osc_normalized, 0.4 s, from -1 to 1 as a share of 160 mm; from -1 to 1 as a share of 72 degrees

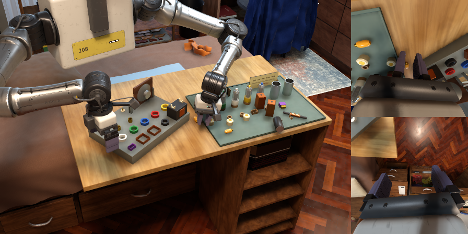R 497 -180 1049, 0 0 -100, 100 3 0, 94. L 404 265 857, -8 -14 -99, -48 -86 16, 21. Base. Camera 1344 -492 1829, -65 43 -62, 54 84 1

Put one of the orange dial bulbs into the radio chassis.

[0.000, 0.000, 0.000, 0.000, 0.000, 0.000, -1.00, -0.323, 0.147, -0.190, -0.028, 0.010, 0.108, 0.55, 0.000, 0.000, 0.000]
